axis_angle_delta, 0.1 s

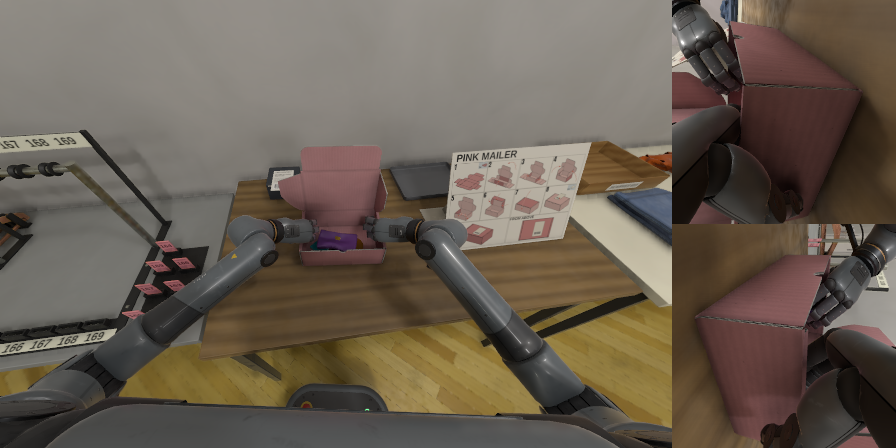R 578 -118 843, 78 9 -62, -10 99 2, 29, tips 17 25 124, 26 70 125, 6 71 125, -15 69 121. L 571 117 817, 69 1 -73, -4 100 -3, 9, tips 17 -33 123, 24 -57 124, 6 -58 123, -14 -58 120. Base. Head 2 49. Camera 128 2 1381, 65 2 -76, 3 -100 0

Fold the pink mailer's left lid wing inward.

right position: 0.5 0.0 -1.1; rotation: 0.11 0.99 0.00 3.5; gripper: 2.1; thumb: 0.0 0.5 -0.1; index: 0.0 -0.4 0.0; middle: 0.0 -0.2 -0.1; ring: 0.0 -0.5 0.0
left position: -1.3 -0.1 3.5; rotation: 0.19 0.98 -0.07 6.7; gripper: 2.5; thumb: 0.0 0.8 -0.1; index: 0.1 -1.1 0.0; middle: 0.0 -0.9 0.1; ring: -0.1 -1.0 0.0
base: 0.0 0.0 0.0
